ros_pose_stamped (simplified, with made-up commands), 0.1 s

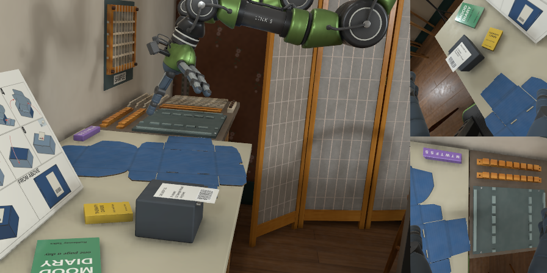R 732 -221 987, 33 -16 -93, 9 -98 20, 126, tips 0 -103 127, 12 102 129, -12 102 129. L 585 346 1008, -4 49 -87, 68 -63 -39, 126, tips 0 103 127, 12 -103 129, -12 -103 129. Base. Camera 377 1386 1209, 13 -96 -24, -99 -14 6
right_pose: {position: {x: 0.7322, y: -0.2213, z: 0.9872}, orientation: {x: 0.980, y: 0.063, z: 0.162, w: 0.092}}
right_gripper: {position: 0.1261}
right_thumb: {thumb_x: 0.0000, thumb_y: -0.1029, thumb_z: 0.1271}
right_index: {index_x: 0.0115, index_y: 0.1017, index_z: 0.1289}
right_middle: {middle_x: -0.0115, middle_y: 0.1017, middle_z: 0.1289}
left_pose: {position: {x: 0.5853, y: 0.3463, z: 1.0076}, orientation: {x: -0.899, y: -0.356, z: -0.077, w: 0.245}}
left_gripper: {position: 0.1261}
left_thumb: {thumb_x: 0.0000, thumb_y: 0.1026, thumb_z: 0.1270}
left_index: {index_x: 0.0115, index_y: -0.1026, index_z: 0.1287}
left_middle: {middle_x: -0.0115, middle_y: -0.1026, middle_z: 0.1287}
base: {forward: 0.0000, left: 0.0000, turn_left: 0.000}

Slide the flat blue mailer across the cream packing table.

right_pose: {position: {x: 0.7321, y: -0.2213, z: 0.9714}, orientation: {x: 0.981, y: 0.063, z: 0.162, w: 0.092}}
right_thumb: {thumb_x: 0.0000, thumb_y: -0.1031, thumb_z: 0.1269}
right_index: {index_x: 0.0115, index_y: 0.1024, index_z: 0.1283}
right_middle: {middle_x: -0.0115, middle_y: 0.1024, middle_z: 0.1283}
left_pose: {position: {x: 0.5850, y: 0.3464, z: 0.9921}, orientation: {x: -0.899, y: -0.356, z: -0.077, w: 0.245}}
left_thumb: {thumb_x: 0.0000, thumb_y: 0.1028, thumb_z: 0.1268}
left_index: {index_x: 0.0115, index_y: -0.1024, index_z: 0.1291}
left_middle: {middle_x: -0.0115, middle_y: -0.1024, middle_z: 0.1291}
